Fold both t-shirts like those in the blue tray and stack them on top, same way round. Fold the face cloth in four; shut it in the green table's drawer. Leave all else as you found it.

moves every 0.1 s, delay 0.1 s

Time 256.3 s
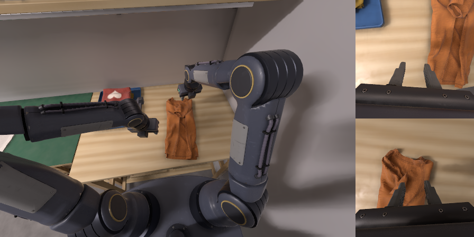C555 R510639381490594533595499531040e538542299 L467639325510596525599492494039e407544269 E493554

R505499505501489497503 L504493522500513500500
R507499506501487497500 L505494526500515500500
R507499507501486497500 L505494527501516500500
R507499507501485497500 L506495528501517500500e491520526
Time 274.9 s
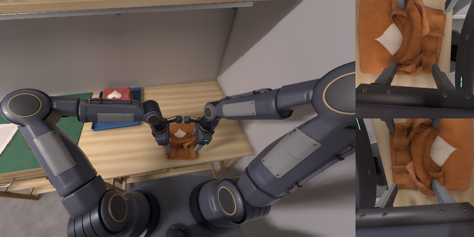C555 R518653318476597490495509599075e569538284 L488654319525597492505490401075e402571303 E493554

R498499491491500500500 L504498490491500500500
R498499488492500499500 L503498486492500500500
R499500485493500499500 L503498483494500500500
R499500483495500500500 L502499481496500500500
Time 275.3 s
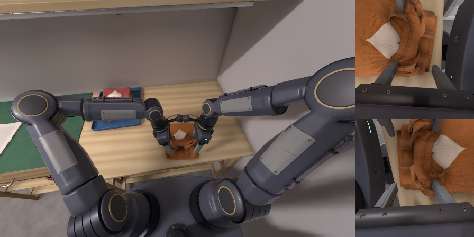C555 R517652314477595479496521598075e568540287 L489654314525595480505479402075e403575306 E493554

R500501480 L501500479
R500502478 L501501477
R501503475 L501501475
R501503475 L501501474e499497497
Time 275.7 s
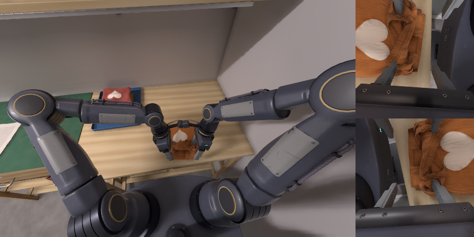C555 R517653307477594476496524597075e568539286 L490654306525594478505476403075e403573305 E493554

R501503475 L501502475e499498498
R500503477 L501502477e501497499
R500499485 L500499484e500495497
R501495492500500500497 L500494491499500499497e499495496
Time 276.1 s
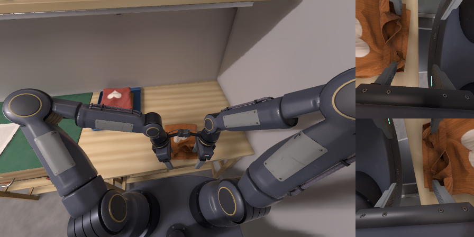C555 R518655297477594476496524597075e569538281 L490655297525594478505476403075e403572304 E493554

R501488496 L499488496e496495493
R502483497500500500496 L499483498500500500496e496493491
R502481498 L499481498e496493491
R502482499 L499481498
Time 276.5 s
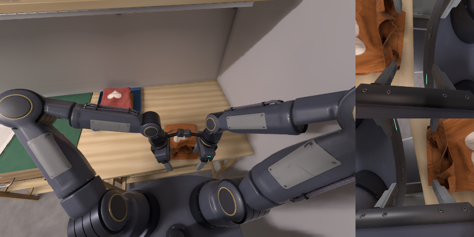C555 R518649296477594476496524597073e571536275 L490650295525594478505476403071e402569301 E493554

R501485500 L499484498
R501489500 L499489499
R501493499
R500497499 L500497499
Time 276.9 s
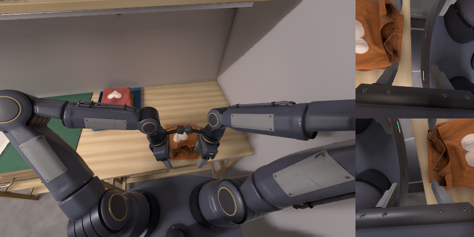C555 R519644296476594476496524597071e572536268 L490644295525594478505476403071e401566298 E493554

hold
hold
hold
R501498505500500500497 L499499505501500500497
R501497511501500500492 L499497512501501500493
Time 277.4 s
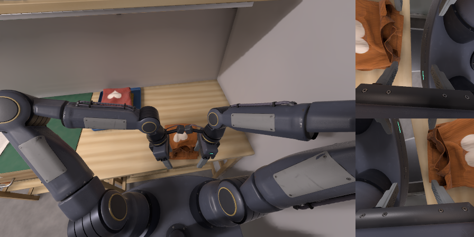C555 R519644296476594476496524597071e572536268 L490644295525594478505476403071e400566298 E493554

R501495520502500500500 L498495520502501500500
R501495526503500500487 L498495525503501501494
R501495532503501501500 L497495531504500501500
R501496534504501501494 L497496535504500501494e501507507
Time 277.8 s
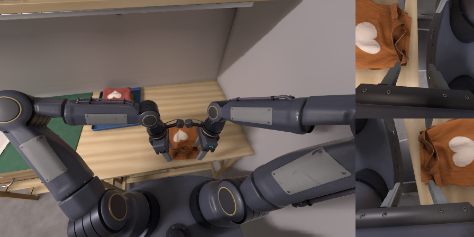C555 R519642304476595478496522598058e572536271 L489642302525595480504478402058e400567298 E493554

R501497535504501501500 L497497536504500501500
R501497534504501500496 L497498535504501501496
R500499533504501500500 L497499533504501501500
R499500532504501501500 L497500532504501501500
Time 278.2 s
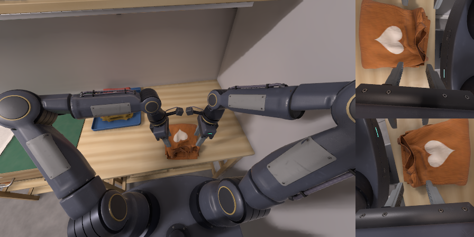C555 R520641318475595483497517599048e571537277 L488641317523596485504483401048e401569301 E493554

R499503532504500501500 L498503532
R499506531503500501500 L498506532503500501500e505512512
R499512532503500501500e492508526 L498511533504500501500
R499515530503500501500 L498515530504500501500
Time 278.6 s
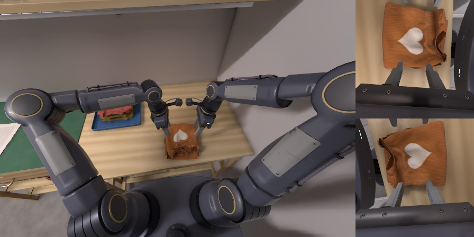C555 R519642332474596487497512599048e569539286 L487642331522597488503487401048e403573305 E493554

R498517528504500501500 L499518528
R498517524 L499517525503500500500
R499514518502501500500 L499514519
R499510513502501500500 L499510513502500501500
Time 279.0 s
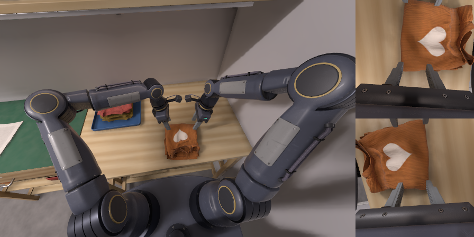C555 R519649343473596491497509600048e566543296 L486649343521597492503491400048e406578310 E493554

R500505506 L499505506
L500501501
hold
R499499499
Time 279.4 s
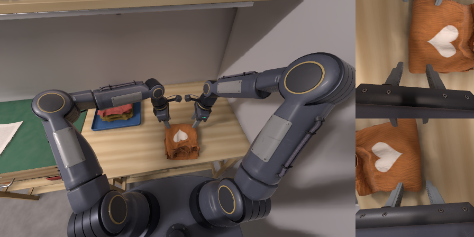C555 R519652347473596492498507600048e566545300 L486652346520598493503493400048e407580311 E493554

hold
hold
R500501499 L500501499
R500504499 L500504499
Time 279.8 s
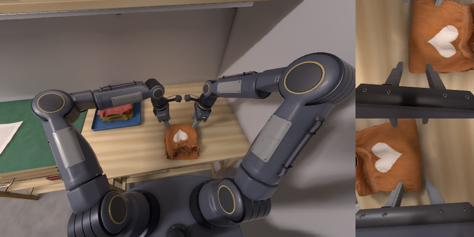C555 R518652347473596493498507600048e566545300 L486652346521598494503493400048e407580311 E493554

R500507499 L500507499
R499509499 L500509499
R499510499 L500510499
R499510499 L501511499
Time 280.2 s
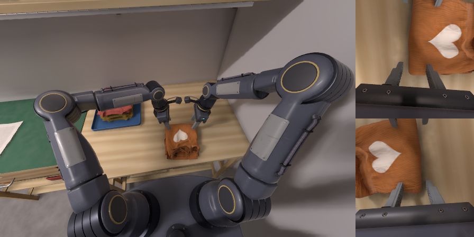C555 R518655347473596493498507600048e565546301 L486655346520598493503493400048e407581312 E493554

R499510499 L501511499e499509504
R499511499 L501510499
R499511499 L500510500
R500510499 L500510499
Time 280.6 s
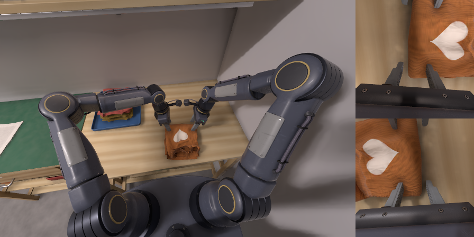C555 R518660347473596492498507600048e565548304 L486660346520598494503493400048e407584313 E493554

R500507499 L500508499
R499506499 L500505499
L500503499
R500502499
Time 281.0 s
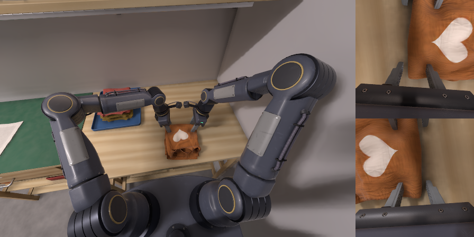C555 R518663347473596492498507600048e564549307 L486663346521598493503493400048e408585314 E493554

hold
hold
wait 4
R500502499501500500496 L500501499501500500495
R500502498
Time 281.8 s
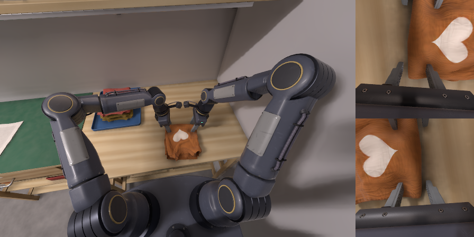C555 R518663347473596492498507600048e564550307 L486663346521598493503493400048e408585314 E493554

R500501497501500500491 L500501498500499500491
L500501497
R499502497500500500487 L500501497501500500495
R500502497
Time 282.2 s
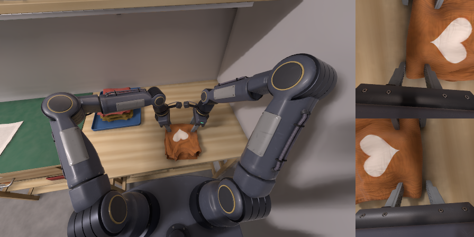C555 R518663347473596493498507600048e564549306 L486663346521598493503492400039e408585314 E493554

R500502497500500500490 L500501498501500500494
R500502498501500500500 L500502497
R500502498501500500495 L500502497500500500495
R500502498
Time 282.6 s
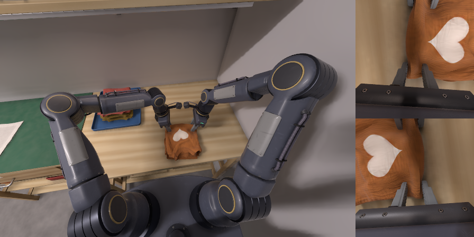C555 R518663346473596492497508600031e564549306 L486663345521598494503493400030e407585314 E493554

R500502498501500500494 L500502498500500500495
R500502497 L500502497
R500502497501500500495 L500502497500500500494
L500502497
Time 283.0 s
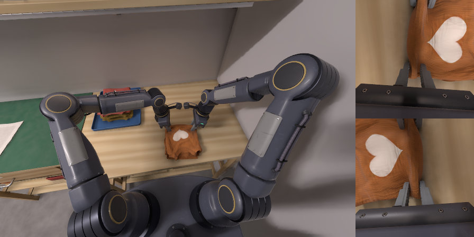C555 R518662345473596493497507600021e564549306 L486663345521598494503493400022e407584314 E493554

R500502498500500500495 L500502497500500500494
R500502497 L500502496
hold
L500502497
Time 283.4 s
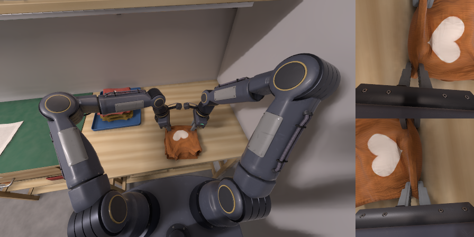C555 R518662345473596492497507600014e565549305 L486663344521598494503493400014e407584314 E493554

R500503498
R500503498500500500493 L500502497500500500493
R500502497500500500493 L500502497500500500493
hold
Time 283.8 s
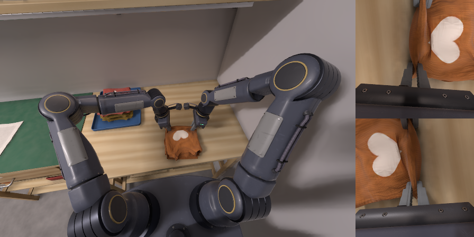C555 R518662344473596492497507600009e565549305 L487663344521598494503493400009e407584313 E493554

hold
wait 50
R500500498501500500500 L500499498
R500496498 L500496497501500500500
R500492497502500500500 L500492497502501500500
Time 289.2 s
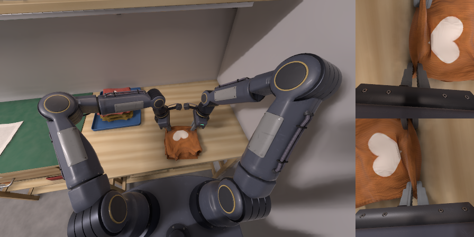C555 R518662344472596493497506600009e565548305 L487662343521598494503493400008e407584313 E493554

R500488497503500500500 L500488497503501500500
R500485497504500500500 L500484497504500500500
R500481498504500500500 L500481497504500500500e497489493
R500478497504500500500 L499478497505500500500e497488491
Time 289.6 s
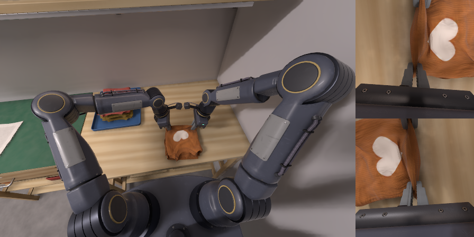C555 R518658343472596497497503600008e565545300 L487658342521598498503497400007e406580311 E493554

R500475496505500500500 L499476497505500501500e497485489
R500473496507500500500 L499473496507499501500e498481486
R500470496509499500500 L500470495509499500500e497479484
R499469495510499500500 L499469494510500500500
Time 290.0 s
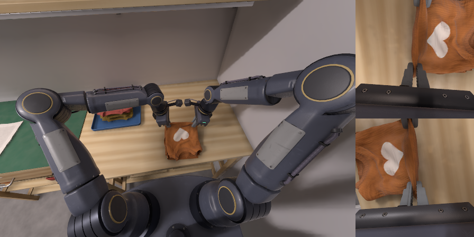C555 R518648342472596504497495600008e567541290 L486648342520598505503505400007e405573306 E493554

R498468495510499501500 L498469494510500500500
R498468495510499501500 L498469494510499501500
R498468496510500500500 L498468495510499501500
R497468497510500500500 L497468496510500501500
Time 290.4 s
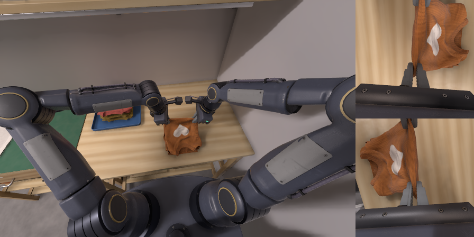C555 R517635341471594517496481598008e570537276 L486636340520596520504519402007e404564298 E493554

R496469498510499500500 L496469498510500500500e496484477
R494468500510499501500 L494468499510499501500e496485476
R492468501510499501500 L492468500510498501500
R488467502511499501500 L489467501510498502500
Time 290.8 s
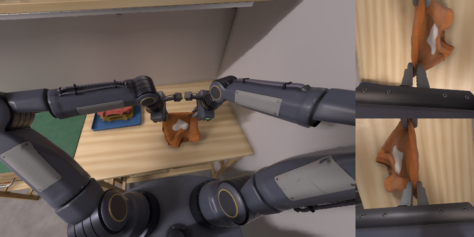C555 R516622340471591530496467594008e573536264 L484623339519592533504533406007e403556288 E493554

R486467501511499501500 L486468501510498502500
R483468502511498501500 L483468500511498502500
R482471502510498500500 L482471500511498502500e496487465
R480475502510499501500 L481474500510498502500
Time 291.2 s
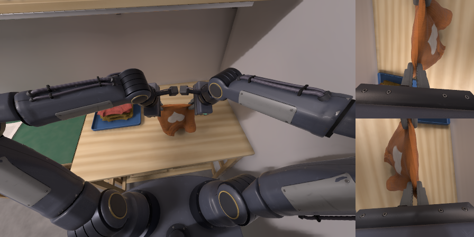C555 R510609341469585543494454588008e575536258 L479610340516587547506546412007e402549274 E493554

R481479502509499501500 L482479500508498501500
R488487500506499501500 L488488499505499501500
L495495499
hold
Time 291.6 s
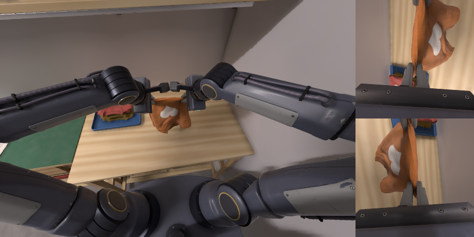C555 R503601342468579552493443582008e575536257 L472601340513581557507556418007e401545262 E493554

hold
hold
hold
hold
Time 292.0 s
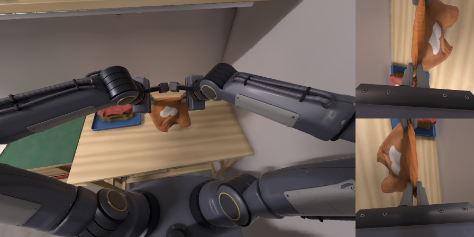C555 R503601342467579552493443582008e575536257 L472601340512581557507556418007e401545262 E493554

hold
hold
hold
hold
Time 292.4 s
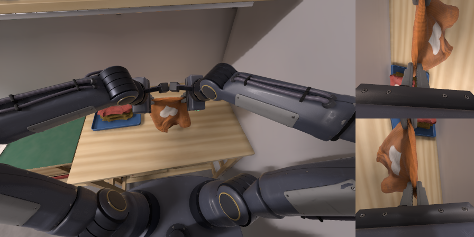C555 R503601342467579552493443582008e575536257 L472601340512581557507556418007e401545262 E493554

hold
hold
hold
hold
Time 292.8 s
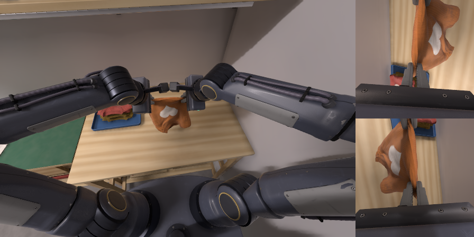C555 R503601342467579552493443582008e575536257 L472601340512581557507556418007e401545262 E493554

hold
hold
hold
R490493500502499500500 L490493499503499500500
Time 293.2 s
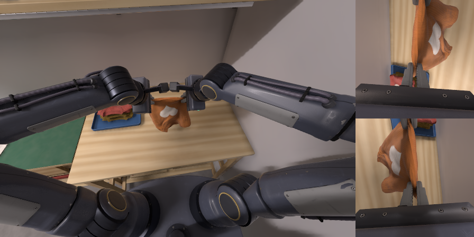C555 R503601342467579552493443582008e575536257 L472601340512581557507556418007e401545262 E493554

R479487502504498501500 L479487500504498500500
R471484503505497501500 L471484500505498501500e488504476
R469485504505498502500 L469485501505498501500
R467487504505498502500 L468487502505498501500
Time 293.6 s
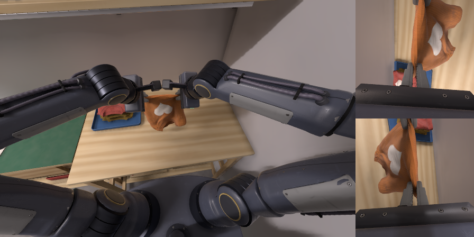C555 R496597343466577554492440579008e574536261 L465597340511579561508560420007e398545255 E493554

R467488503505497502500 L467489502505498500500
R467491503505497501500 L468491502505498500500
R468493503504498501500 L469494501504498501500
R469496502503498501500 L469496501503498501500
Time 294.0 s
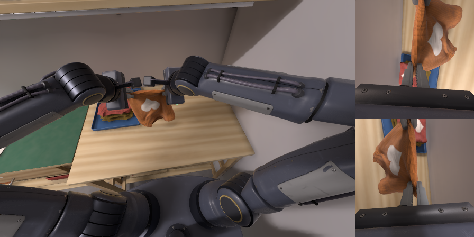C555 R483592345462572558490435575008e569535269 L451593341509574566510565425007e388554251 E493554

R470496502502497502500 L469497500
R469497501502497502500 L469497499502498500500
R470497501 L470497499
R472498500501498501500 L472498499501498501500
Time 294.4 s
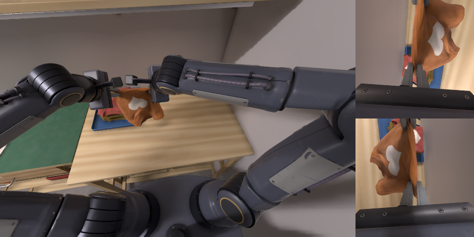C555 R470591346459570559489432573008e562535277 L439591342508572569511568427007e379562247 E493554

R475498501501497501500 L475498500
R479498501 L479498499501499501500
R481498500501498501500 L481499499501499500500
R484499500 L484499499501499500500
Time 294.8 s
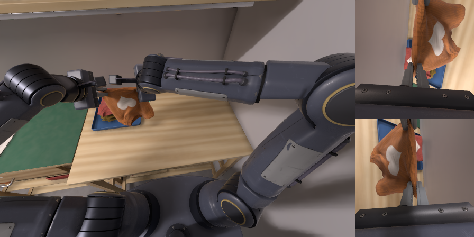C555 R459591347457569558488432572008e555535283 L428591342506572569512569428007e375569244 E493554

R486499500501499501500 L486499499501499501500
R490499500 L490499499501499501500
R493499499501499501500 L492499499
R496499499
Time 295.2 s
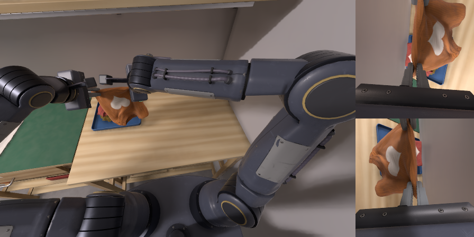C555 R452591347455568558487431571008e551536286 L421591342505571570513569429007e373572241 E493554

R499499499
hold
hold
hold
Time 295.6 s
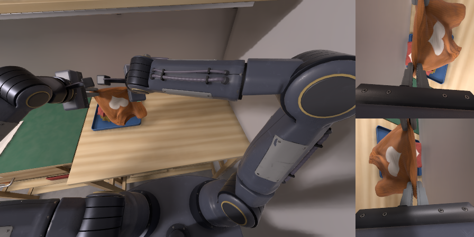C555 R451591347454567558487430571008e550536286 L420591342505571570513570429007e373573241 E493554

hold
R502499499 L502499499
hold
L502498499
R502499499
hold
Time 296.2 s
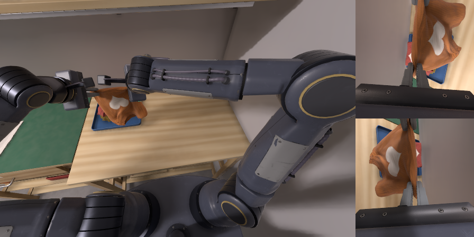C555 R451591347454567558487430571008e550536286 L420591342505571570513570429007e373572241 E493554

hold
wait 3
B500506500
B500520500
B500536500
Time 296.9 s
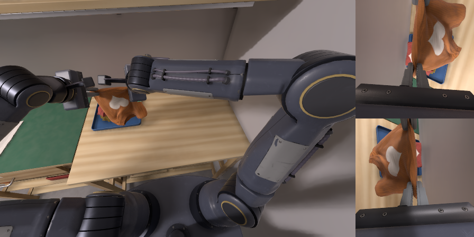C555 R451591347454567558487430571008e550536286 L420590342504571570513570429007e372572241 E493554

B500546501
B500547501
B500538501
B500522500
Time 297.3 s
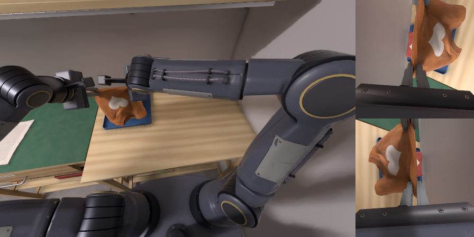C555 R451591347454568558487430571008e551536286 L421591342505571570513569429007e373572241 E493554

hold
hold
hold
hold
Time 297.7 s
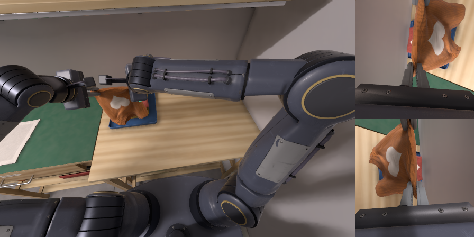C555 R452591348454567558487430571008e551536286 L421590342505571570513570429007e373572241 E493554

hold
hold
L502499499
hold
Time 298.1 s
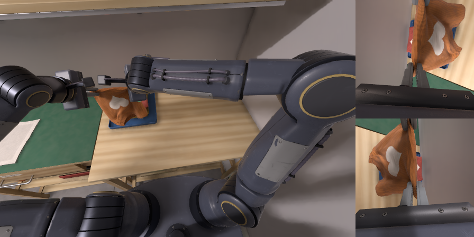C555 R451591347454568558487430571008e550536286 L420591342505571570513570429007e373572241 E493554

hold
hold
hold
hold
